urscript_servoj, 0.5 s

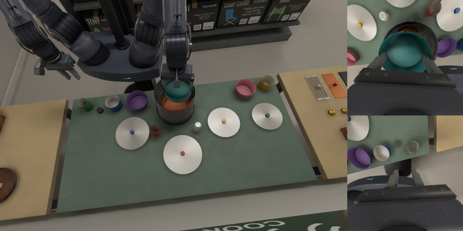R joints -64 5 -39 132 -19 55 35, 277 -139 237, 0 0 -100, 4 -100 0, 36. L joints -4 -4 -23 122 -25 57 -7, 299 352 238, 0 1 -100, 0 -100 -1, 101. Torso joints 545. Base. Camera 691 396 831, -39 -8 -92, -9 99 -4
servoj([-1.1170, 0.0822, -0.6824, 2.3001, -0.3243, 0.9518, 0.6052]) # right
rq_move(171) # right
servoj([-0.0654, -0.0631, -0.4093, 2.1264, -0.4329, 0.9931, -0.1247]) # left
rq_move(21) # left
set_torso([0.545])
set_base([0.000, 0.000, 0.0000])

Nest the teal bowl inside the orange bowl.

servoj([-0.0614, -0.0355, -0.4079, 2.2067, -0.4495, 0.8920, -0.0803]) # left
rq_move(14) # left
set_base([0.000, 0.000, -0.0003])
